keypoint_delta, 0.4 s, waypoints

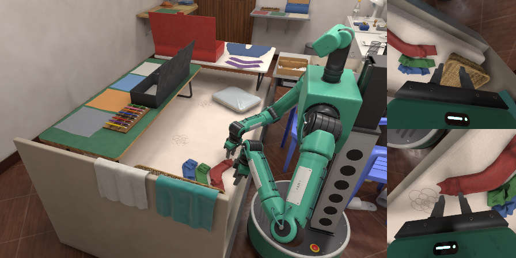R 224 1080 1277, -10 99 10, -73 -1 -68, 35. L 205 958 951, -26 97 4, -10 1 -100, 40. Base. Camera 1150, 0 57 82, 100 0 0

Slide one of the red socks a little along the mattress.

R508508503500500501500501501 L500500500 B500500500
